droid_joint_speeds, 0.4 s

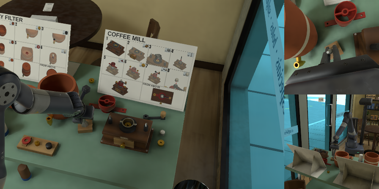R joints 37 33 102 37 23 122, 481 -250 72, 49 -8 -87, -17 -99 -1, 12. Torso joints 426. Base. Camera -310 -381 995, 70 -9 -71, -9 -100 4

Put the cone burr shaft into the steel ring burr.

[0.05, -0.29, -0.13, -0.41, 0.36, 0.46, 1.00, 0.000, 0.000, 0.000, 0.000]
